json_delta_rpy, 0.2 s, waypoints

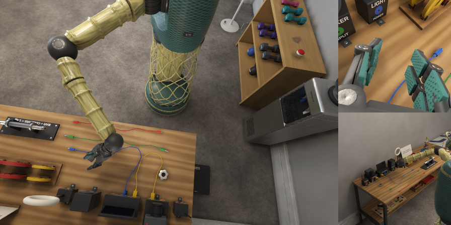R 866 -565 121, 28 -65 -70, -92 -39 -1, 50. Base. Camera 963 -250 1055, -36 13 -92, 8 99 11

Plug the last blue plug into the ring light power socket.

{"arm": {"position": {"x": -33.8, "y": -55.1, "z": -5.8}, "rotation": {"roll": -5.5, "pitch": -1.9, "yaw": -15.8}, "grip": 0.44}, "base": {"forward": 0.3, "left": 0.0, "turn_left": 0.0}}
